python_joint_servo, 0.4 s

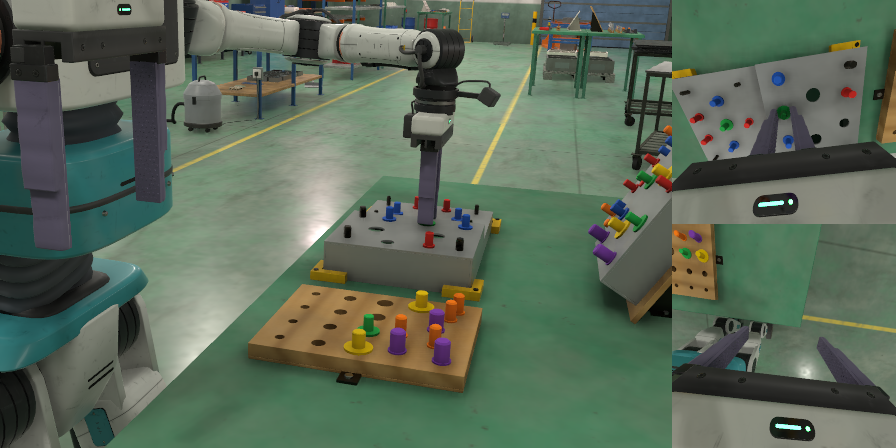R joints 119 78 -89 132 115 -107 58, 289 -309 244, 0 0 -100, 0 -100 0, 128. L joints 74 67 -75 102 -96 91 -145, 444 364 75, 0 0 -100, 0 -100 0, 23. Torso joints 389. Base. Camera 618 -824 413, -25 92 -29, 96 27 3
right.servo_j([2.081, 1.360, -1.550, 2.304, 2.012, -1.875, 1.014])
right.gripper.move(0.128)
left.servo_j([1.294, 1.162, -1.317, 1.782, -1.676, 1.595, -2.539])
left.gripper.move(0.023)
torso.move(0.389)
base.move(0.000, 0.000, 0.000)

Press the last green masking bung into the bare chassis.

right.servo_j([2.078, 1.363, -1.553, 2.307, 2.007, -1.871, 1.012])
left.servo_j([1.365, 1.153, -1.325, 1.797, -1.638, 1.647, -2.513])
torso.move(0.391)
